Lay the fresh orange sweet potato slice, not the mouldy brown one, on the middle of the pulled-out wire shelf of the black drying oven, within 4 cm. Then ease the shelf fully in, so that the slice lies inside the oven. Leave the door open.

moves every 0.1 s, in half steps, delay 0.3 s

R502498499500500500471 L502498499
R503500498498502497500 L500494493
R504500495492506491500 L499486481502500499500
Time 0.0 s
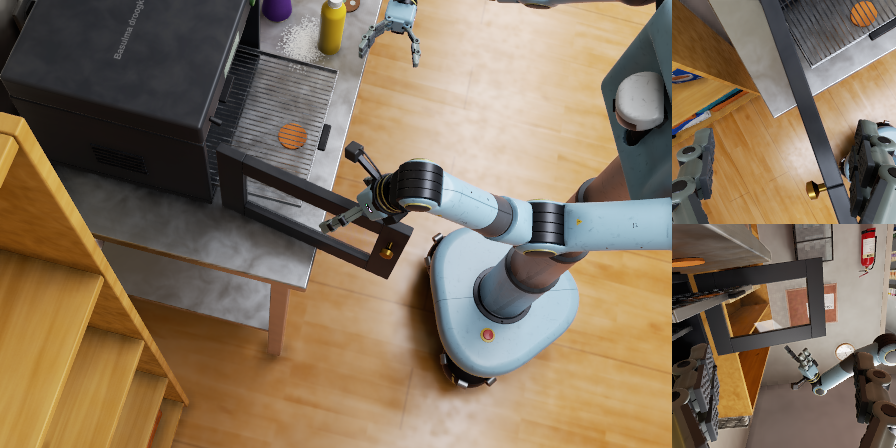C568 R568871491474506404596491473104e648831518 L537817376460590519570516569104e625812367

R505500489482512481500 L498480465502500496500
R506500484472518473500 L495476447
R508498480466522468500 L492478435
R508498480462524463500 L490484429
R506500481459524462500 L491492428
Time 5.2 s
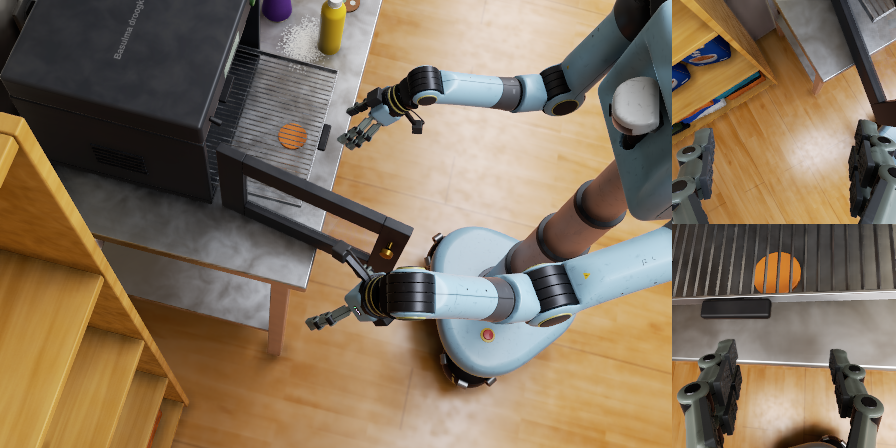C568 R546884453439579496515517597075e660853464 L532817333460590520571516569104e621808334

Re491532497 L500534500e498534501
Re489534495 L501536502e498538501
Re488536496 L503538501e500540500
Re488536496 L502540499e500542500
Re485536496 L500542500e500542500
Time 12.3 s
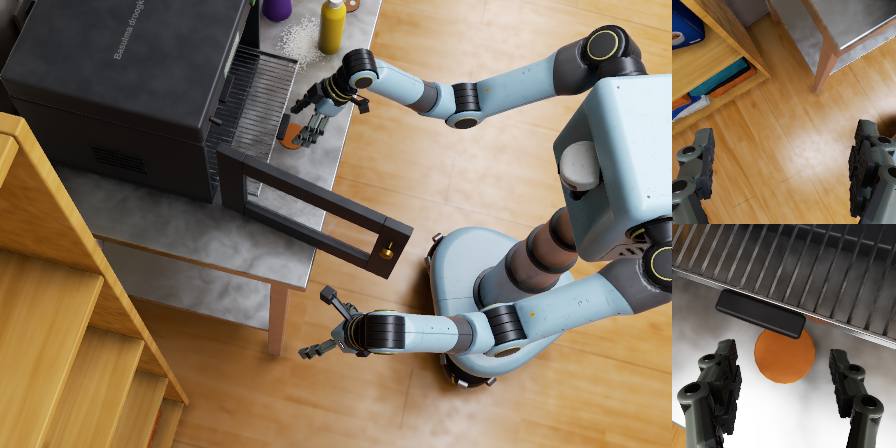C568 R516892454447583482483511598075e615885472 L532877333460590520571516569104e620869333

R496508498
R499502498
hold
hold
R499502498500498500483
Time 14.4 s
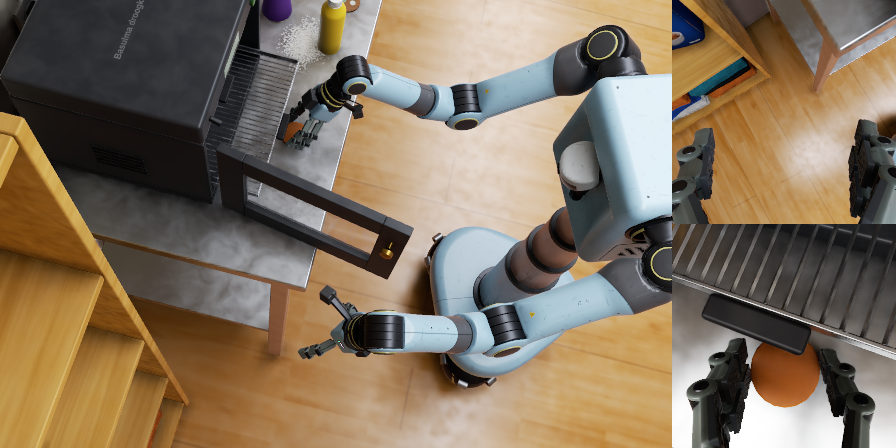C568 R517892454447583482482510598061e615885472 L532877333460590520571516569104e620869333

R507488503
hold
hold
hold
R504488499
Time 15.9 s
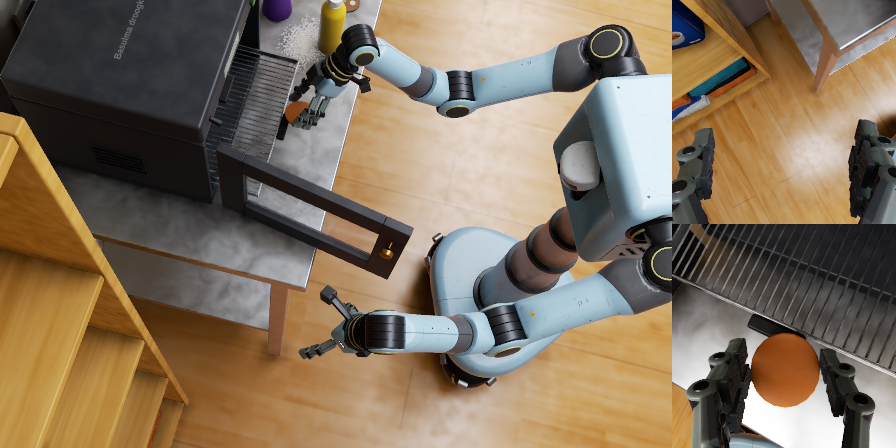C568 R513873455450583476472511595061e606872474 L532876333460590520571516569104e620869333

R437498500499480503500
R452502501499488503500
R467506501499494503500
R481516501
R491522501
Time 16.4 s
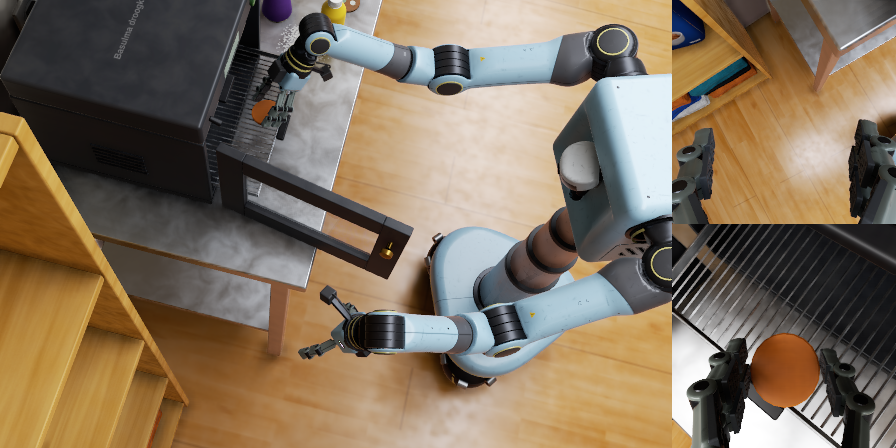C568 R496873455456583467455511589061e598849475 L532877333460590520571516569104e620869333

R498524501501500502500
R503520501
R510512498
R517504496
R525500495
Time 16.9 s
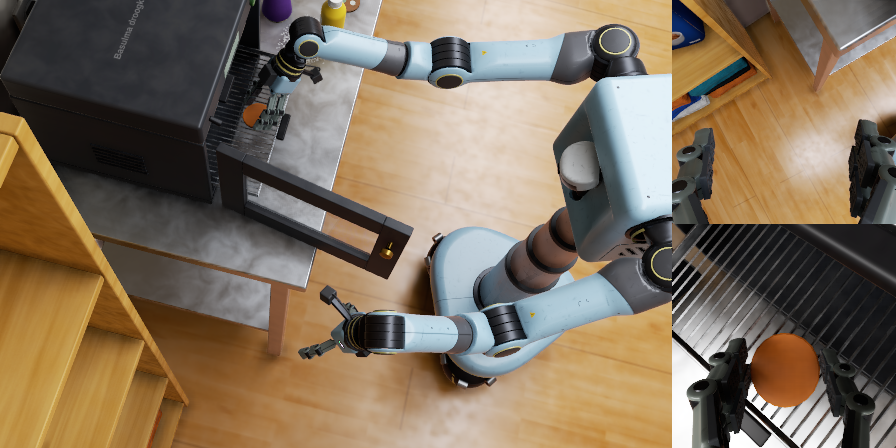C568 R494878455455583467454511588061e597848475 L532877333460590520571516569104e620869333

R531500493
R539500490
R549500486
R557500484
R559500483
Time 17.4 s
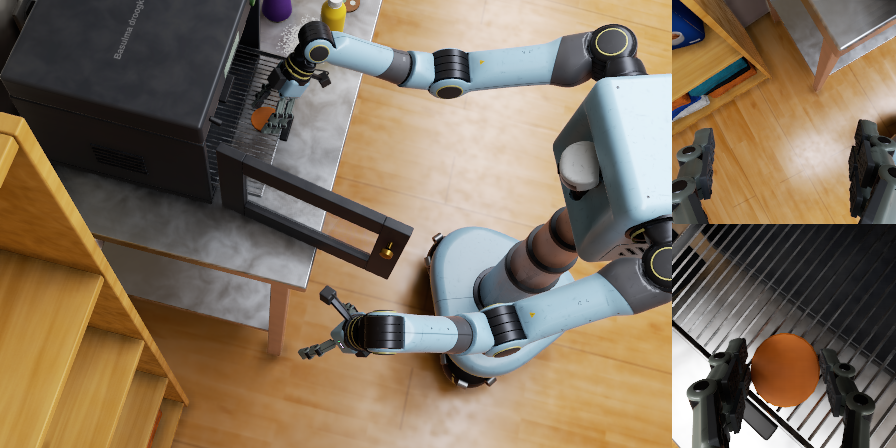C568 R500879453455583467454510588061e601860475 L531877333460590520571516569104e620869333

R557500484
R553500485
R541502489
R528502491
R514502495
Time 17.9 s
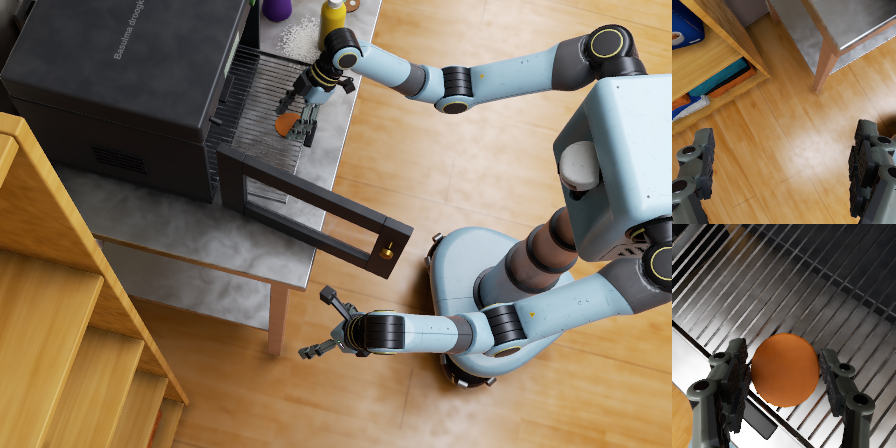C568 R514878450454583467454510588061e608874474 L532877333460590520571516569104e620869333

hold
R502500499
hold
R500498500
R491492501
R482486505500502500500
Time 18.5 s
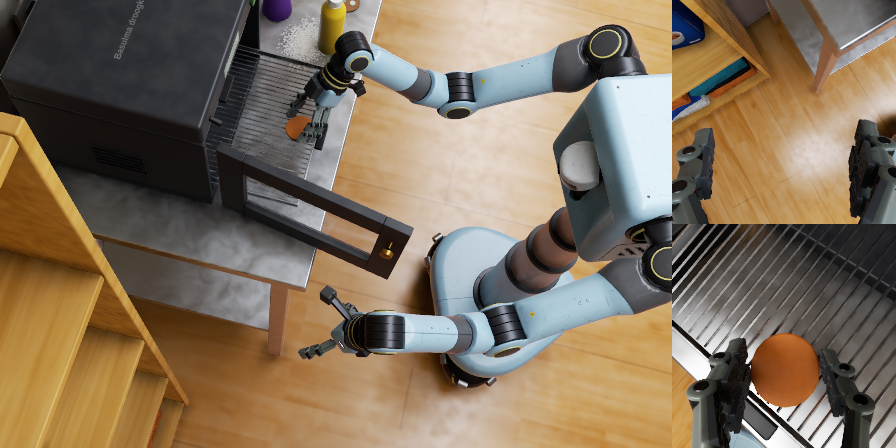C568 R518879449455583467454511588061e609877474 L532877333460590520571516569104e620869333

R471482508500510500500
R462482512502520499500
R456488511502528499500
R451494510500534500500
R449498511501538502500
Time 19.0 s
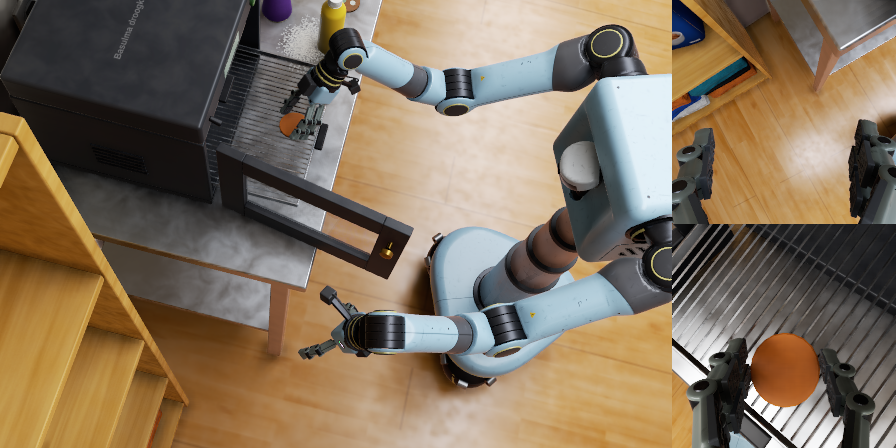C568 R512876450454583470460511591061e606871473 L532876333460590520571516569104e620869333

R449498511501538502500
R454500510499532503500
R460502509501526504500
R470508509501516504500
R479514505
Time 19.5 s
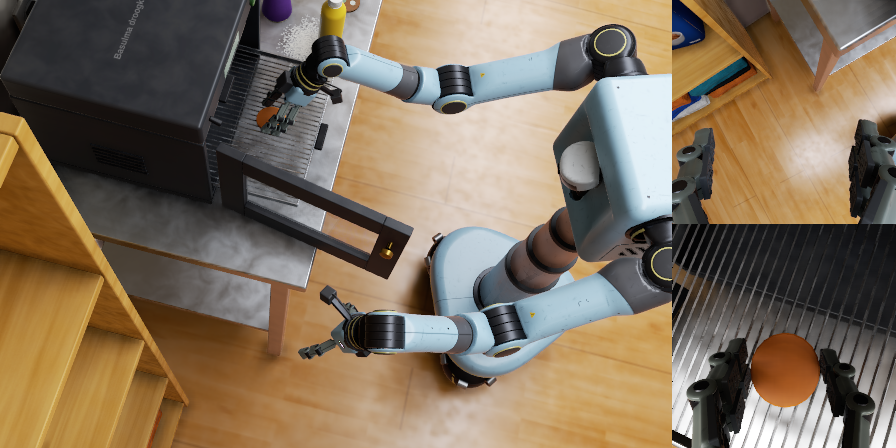C568 R499876453447584486490511599061e601861468 L532877333460590520571516569104e620869333

R488518504
R494516502
R498510501500500500500
R501508502
hold
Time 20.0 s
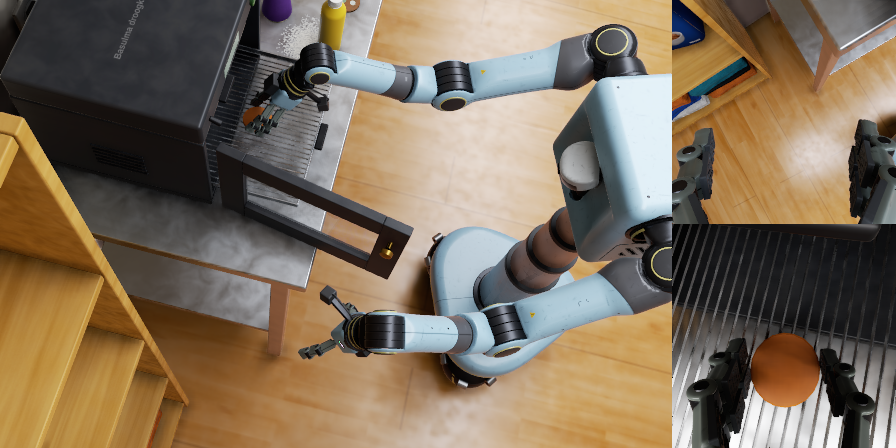C568 R493879454445583490497510599061e600857468 L532876333460590520571516569104e620869333

hold
R500504500499500498516
R501498502
R504494502
R508488502
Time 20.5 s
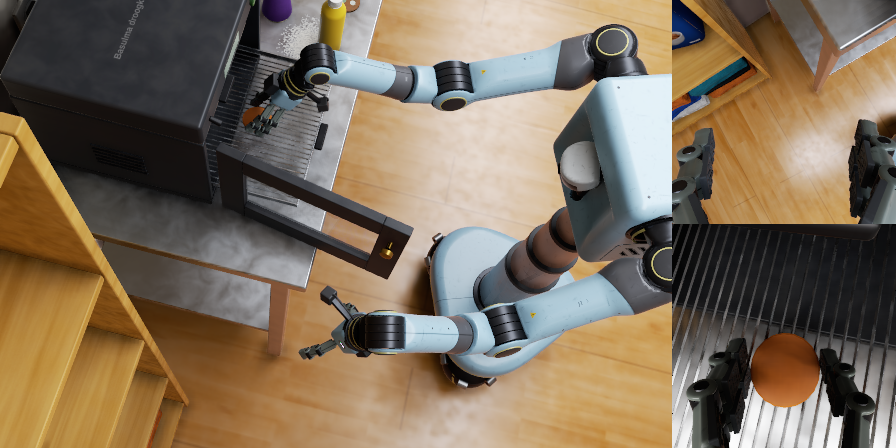C568 R493879454445583490497511599061e600857468 L532876332460590520571516569104e620869333

R523476498500502500500
R540468499502504499500
R563468495500508500500
R583474493500512500500
R597482489497514499500
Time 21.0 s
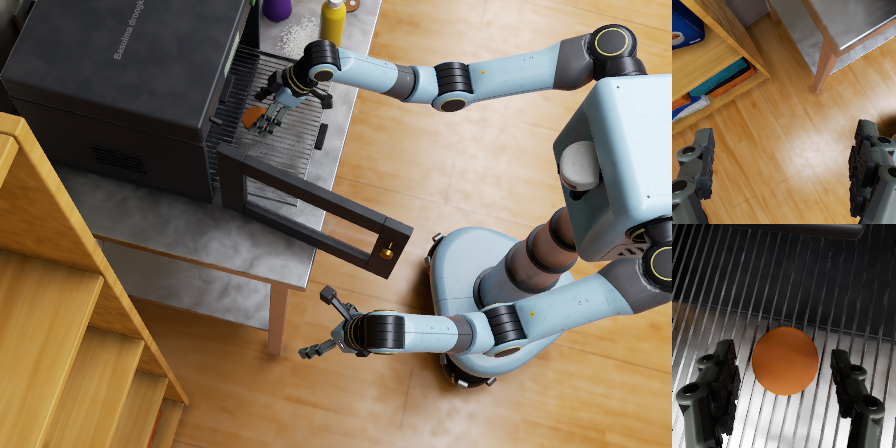C568 R498874454445583490499511599077e601860467 L532877333460590520571516569104e620869333

R601490488497516499500
R604500491499516498500
R602508493499516498500
R599522495496514498500
R593538497496514498500
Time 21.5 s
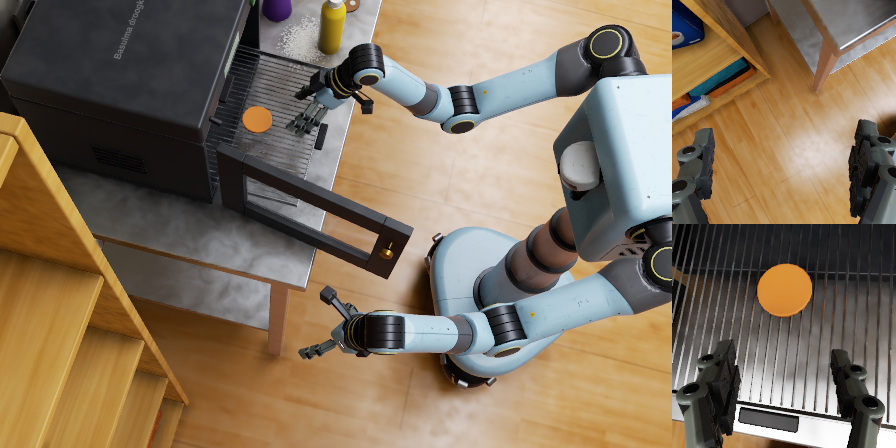C568 R522871452443582496511512599077e612879462 L532877333461590520571516569104e620869333

R579552498498512497500
R560554499498512497500
R540546501499510498500
R526532502499506498500
R513516501
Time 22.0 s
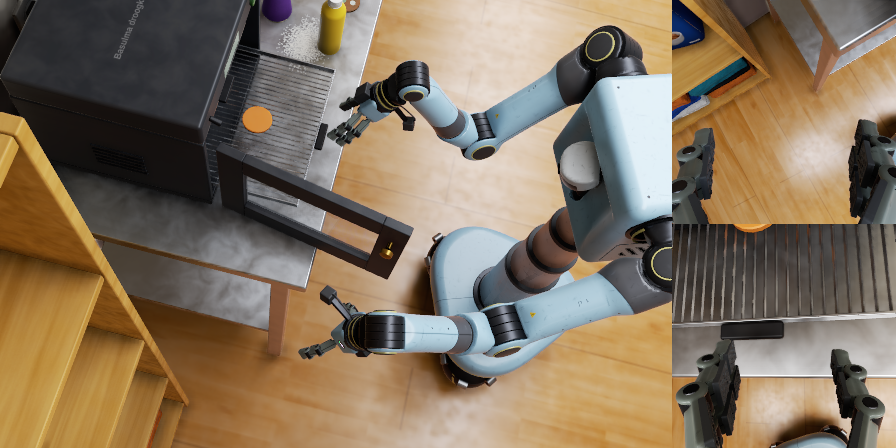C568 R544880452443582500522515596077e627894455 L532876333460590520571516569104e620869333

hold
hold
hold
R492502503
R483506507
R476508507
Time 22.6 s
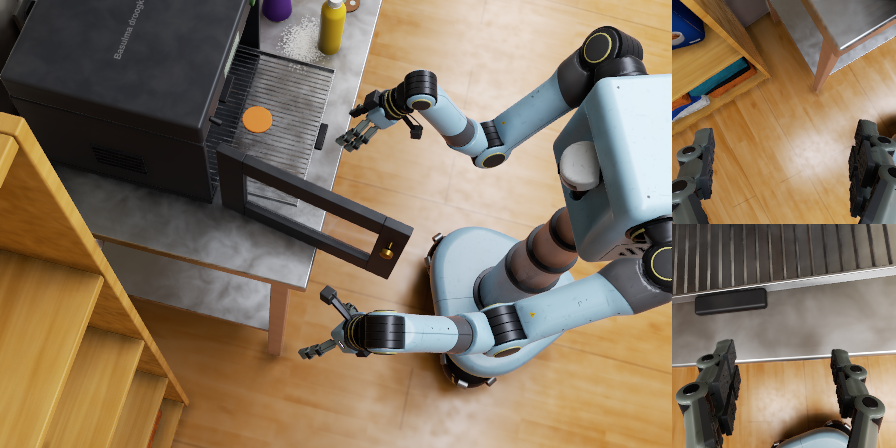C568 R547885452444583501525515596077e632897453 L532877333460590520571516569104e620869333

R471506508
R467502508
R462500512
R448500517
R435500518
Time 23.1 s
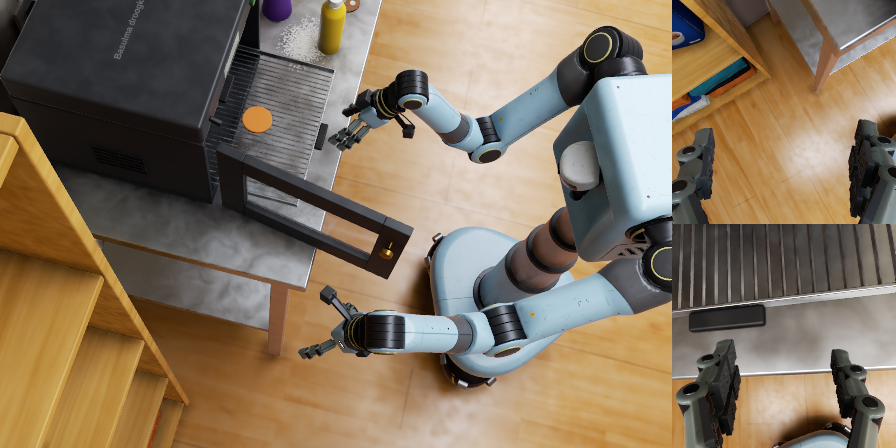C568 R541886454444583501525515596077e628896458 L532877333460590520571516569104e620869333

R428500519
R426500520
R424498521
R424498521
R426496520
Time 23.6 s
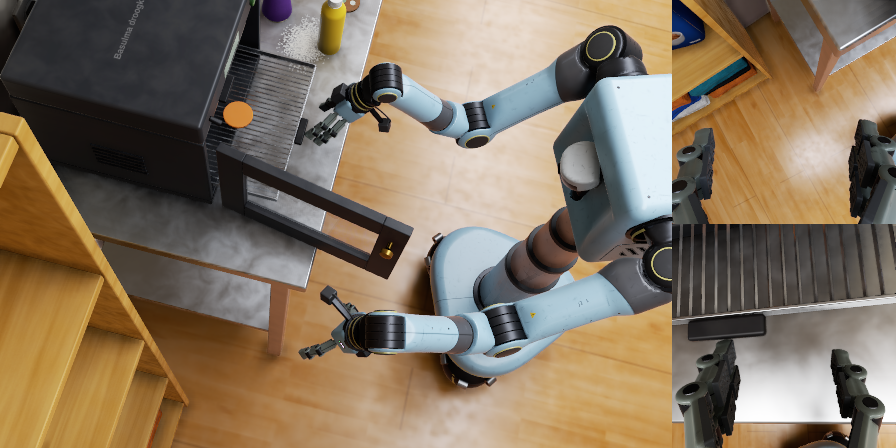C568 R526887457445583501525515596077e618888465 L532876333460590520571516569104e620869333

R427496521499502503500
R427496521
R427496521
R432496518
R441496517
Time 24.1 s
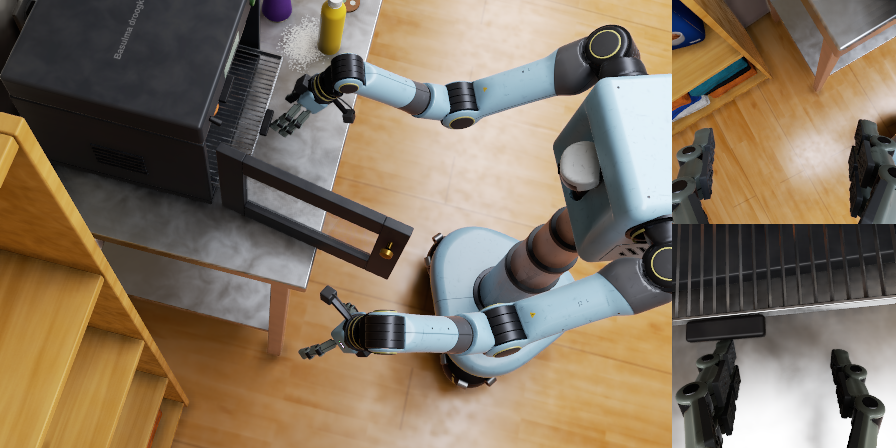C568 R506887462445584501525515596077e607873469 L532876333460590520571516569104e620869333

R458494512
R470494509
R477494506
R482496505
R488496504
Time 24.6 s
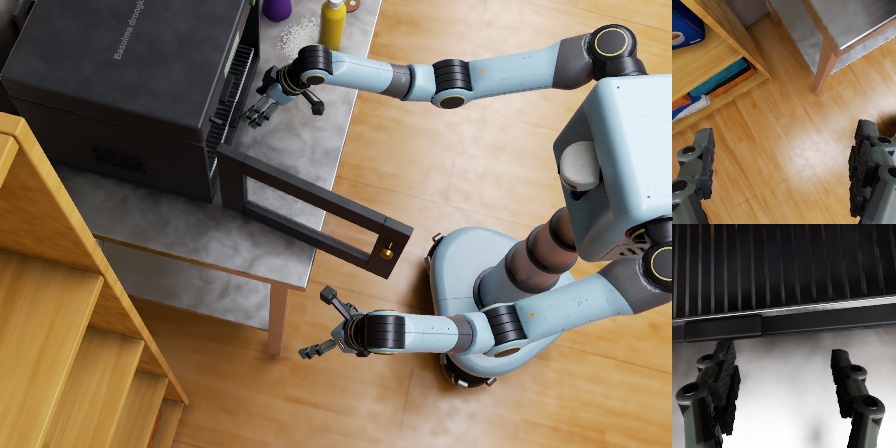C568 R491887466445584502525515596077e600856471 L532877333460590520571516569104e620869333

hold
hold
hold
R495496503
R492496503
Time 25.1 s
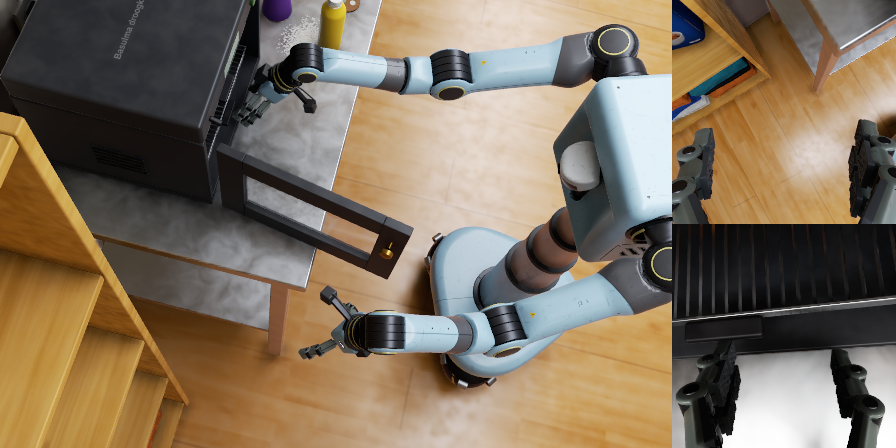C568 R488887466445583502525515596077e598851471 L532876333460590520571516569104e620869333

hold
R492496503
hold
hold
R506496501498504501527
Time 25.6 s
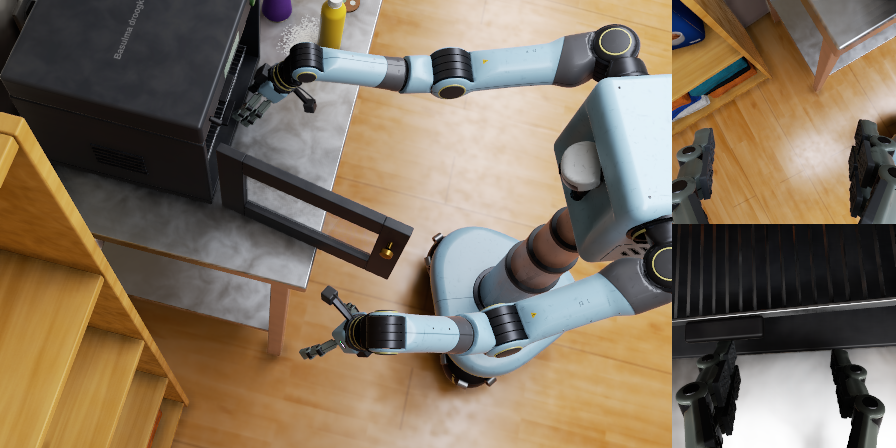C568 R488887466445583501524515596077e598850471 L532876333460590520571516569104e620869333

R521494495
R547490487
R573486479
R583480479
R580476481
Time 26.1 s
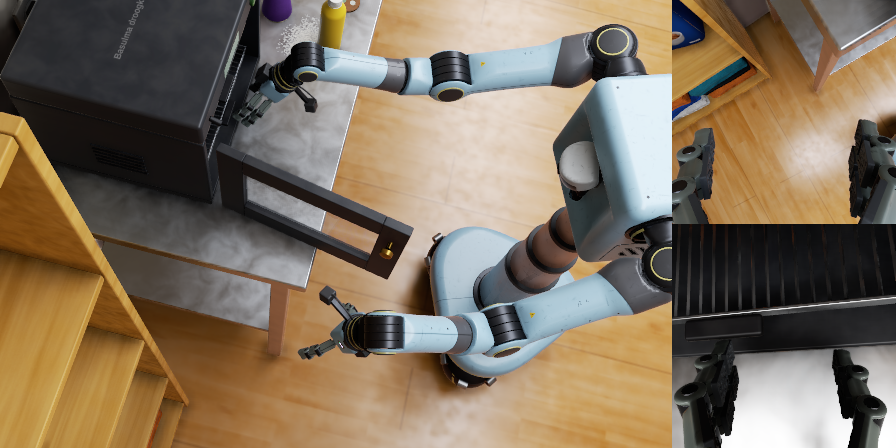C568 R490886466444583501525515596090e601860471 L531877333461590520571516569104e620869333

R560480485
R541486489
R521494492
hold
hold
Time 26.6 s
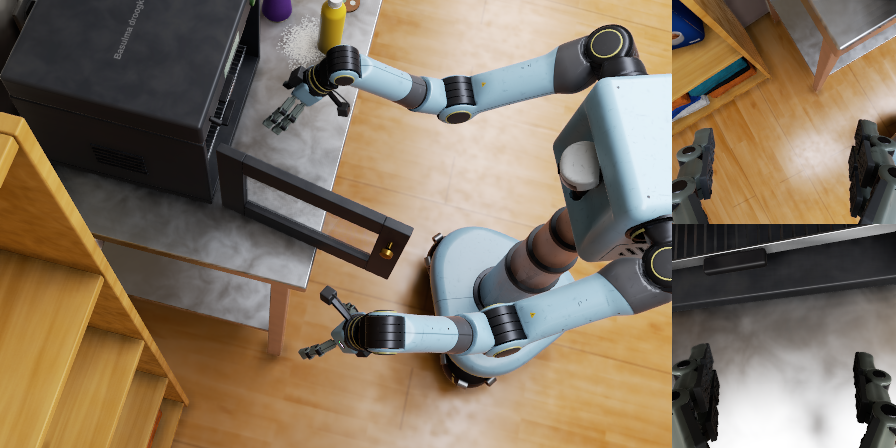C568 R508881462444583501525516595104e608875468 L532877333460590520571516569104e620869333

hold
hold
hold
R503498501
hold
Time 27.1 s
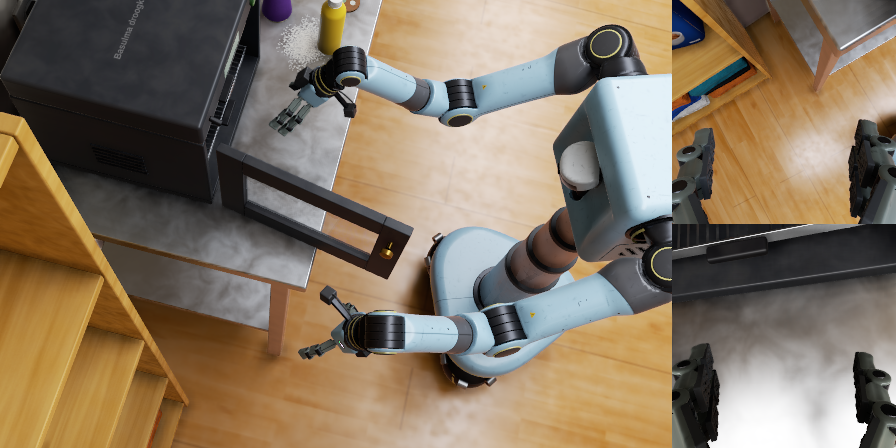C568 R510880461444583501525516595104e609876468 L532877333460590520571516569104e620869333

hold
hold
hold
hold
hold
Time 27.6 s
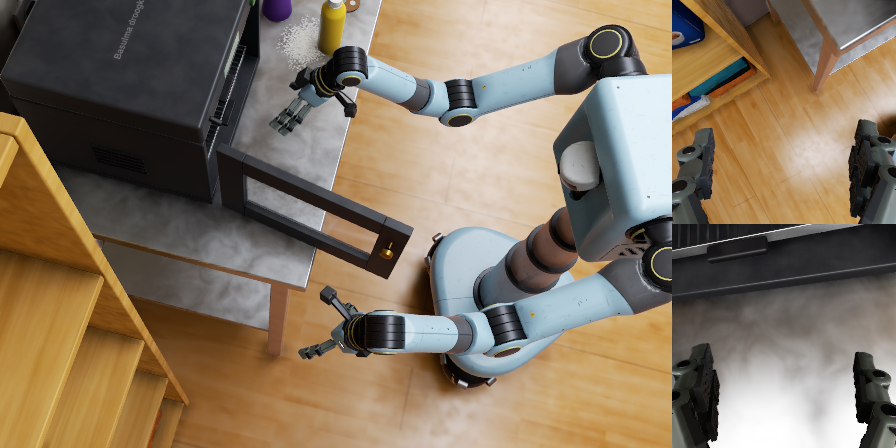C568 R510880461444583501525516595104e609876468 L532877333460590520571516569104e620869333

done
